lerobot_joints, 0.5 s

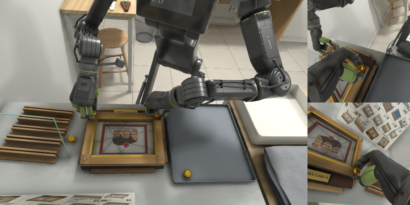R joints 22 25 -33 113 19 -82 27, 467 -123 860, -1 1 -100, 97 25 -1, 21, tips 15 29 124, 24 64 126, 6 65 125, -10 40 66, -21 39 59. L joints 37 39 -52 108 80 -74 -49, 369 86 860, 0 0 -100, 15 99 0, 21, tips 15 -30 124, 24 -65 126, 7 -66 125, -10 -40 66, -22 -39 60. Torso joints 457. Base. Camera 828 210 1452, -64 -20 -75, -39 92 9
{"right_j1.pos": 21.6, "right_j2.pos": 24.9, "right_j3.pos": -33.1, "right_j4.pos": 113.0, "right_j5.pos": 19.1, "right_j6.pos": -81.8, "right_j7.pos": 26.6, "right_grip.pos": 22, "right_thumb_x.pos": 15.0, "right_thumb_y.pos": 28.6, "right_thumb_z.pos": 124.1, "right_index_x.pos": 23.8, "right_index_y.pos": 64.4, "right_index_z.pos": 125.6, "right_middle_x.pos": 6.4, "right_middle_y.pos": 65.0, "right_middle_z.pos": 125.4, "right_ring_x.pos": -9.7, "right_ring_y.pos": 40.1, "right_ring_z.pos": 65.6, "right_little_x.pos": -21.1, "right_little_y.pos": 39.2, "right_little_z.pos": 59.3, "left_j1.pos": 37.1, "left_j2.pos": 38.7, "left_j3.pos": -51.8, "left_j4.pos": 107.6, "left_j5.pos": 79.7, "left_j6.pos": -74.4, "left_j7.pos": -48.7, "left_grip.pos": 22, "left_thumb_x.pos": 14.6, "left_thumb_y.pos": -29.6, "left_thumb_z.pos": 124.4, "left_index_x.pos": 24.0, "left_index_y.pos": -65.4, "left_index_z.pos": 125.7, "left_middle_x.pos": 6.8, "left_middle_y.pos": -65.5, "left_middle_z.pos": 125.5, "left_ring_x.pos": -10.3, "left_ring_y.pos": -40.1, "left_ring_z.pos": 65.9, "left_little_x.pos": -21.6, "left_little_y.pos": -39.1, "left_little_z.pos": 59.8, "t1.pos": 457.3, "forward.pos": 0.0, "left.pos": 0.0, "turn_left.pos": 0.0}

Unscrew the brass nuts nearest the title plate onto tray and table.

{"right_j1.pos": 25.4, "right_j2.pos": 31.1, "right_j3.pos": -34.6, "right_j4.pos": 108.8, "right_j5.pos": 38.7, "right_j6.pos": -73.3, "right_j7.pos": 5.1, "right_grip.pos": 3, "right_thumb_x.pos": 15.8, "right_thumb_y.pos": 37.6, "right_thumb_z.pos": 121.9, "right_index_x.pos": 23.0, "right_index_y.pos": 59.5, "right_index_z.pos": 124.4, "right_middle_x.pos": 6.4, "right_middle_y.pos": 61.0, "right_middle_z.pos": 124.0, "right_ring_x.pos": -9.7, "right_ring_y.pos": 40.4, "right_ring_z.pos": 63.6, "right_little_x.pos": -20.6, "right_little_y.pos": 39.2, "right_little_z.pos": 56.7, "left_j1.pos": 29.8, "left_j2.pos": 41.2, "left_j3.pos": -48.2, "left_j4.pos": 116.3, "left_j5.pos": 64.7, "left_j6.pos": -67.4, "left_j7.pos": -23.7, "left_grip.pos": 2, "left_thumb_x.pos": 15.7, "left_thumb_y.pos": -40.3, "left_thumb_z.pos": 121.3, "left_index_x.pos": 23.1, "left_index_y.pos": -59.3, "left_index_z.pos": 123.9, "left_middle_x.pos": 6.1, "left_middle_y.pos": -60.6, "left_middle_z.pos": 123.3, "left_ring_x.pos": -10.3, "left_ring_y.pos": -40.2, "left_ring_z.pos": 63.3, "left_little_x.pos": -20.6, "left_little_y.pos": -39.2, "left_little_z.pos": 57.0, "t1.pos": 456.9, "forward.pos": 0.1, "left.pos": 0.0, "turn_left.pos": 0.0}
